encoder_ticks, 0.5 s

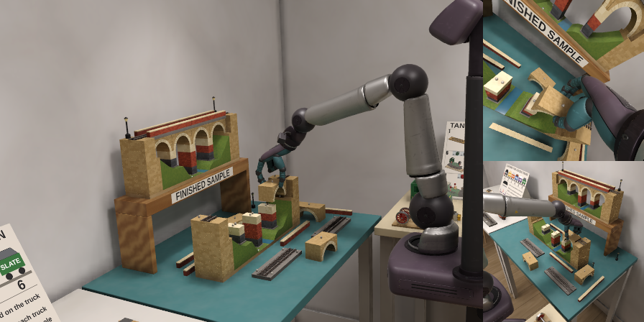R joints 5 10 -5 99 10 34 -13, 564 -61 168, 1 0 -100, 100 -5 1, 45, tips 15 16 124, 24 75 125, 7 75 125, -10 43 56, -22 42 51. Torso joints 530. Camera -161 1477 643, 46 -86 -23, -88 -46 -6
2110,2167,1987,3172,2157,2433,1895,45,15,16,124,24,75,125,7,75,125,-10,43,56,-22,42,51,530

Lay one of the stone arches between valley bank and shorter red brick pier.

2112,2172,1985,3169,2151,2440,1892,30,17,36,121,23,65,123,6,65,122,-11,43,55,-21,41,51,530
